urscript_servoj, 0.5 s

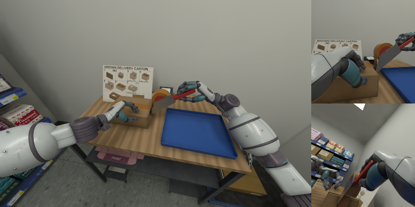R joints 49 42 -12 103 140 -50 -66, 695 -172 223, 21 91 -36, 22 31 92, 17, tips 20 38 153, 30 74 154, 6 77 155. L joints 85 66 -77 129 3 -28 107, 664 89 120, 31 -67 -68, -88 7 -47, 27, tips 21 -34 153, 30 -82 155, 6 -82 154. Torso joints 431. Base. Camera 224 -6 537, 79 -4 -61, -6 -100 0
servoj([0.8626, 0.7296, -0.2100, 1.7950, 2.4352, -0.8753, -1.1469]) # right
rq_move(219) # right
set_thumb([0.020, 0.038, 0.153]) # right
set_index([0.030, 0.074, 0.154]) # right
set_middle([0.006, 0.077, 0.155]) # right
servoj([1.4885, 1.1505, -1.3456, 2.2516, 0.0478, -0.4825, 1.8689]) # left
rq_move(196) # left
set_thumb([0.021, -0.034, 0.153]) # left
set_index([0.030, -0.082, 0.155]) # left
set_middle([0.006, -0.082, 0.154]) # left
set_torso([0.431])
set_base([0.000, 0.000, 0.0000])

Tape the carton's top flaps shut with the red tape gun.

servoj([1.1070, 0.8468, -0.4539, 1.8533, 2.2293, -0.7778, -0.8784]) # right
rq_move(252) # right
set_thumb([0.027, 0.066, 0.144]) # right
set_index([0.030, 0.059, 0.148]) # right
set_middle([0.006, 0.067, 0.150]) # right
servoj([1.4903, 1.1469, -1.3539, 2.2434, 0.0596, -0.4789, 1.8659]) # left
rq_move(198) # left
set_middle([0.005, -0.081, 0.155]) # left
set_base([0.000, 0.000, 0.0002])
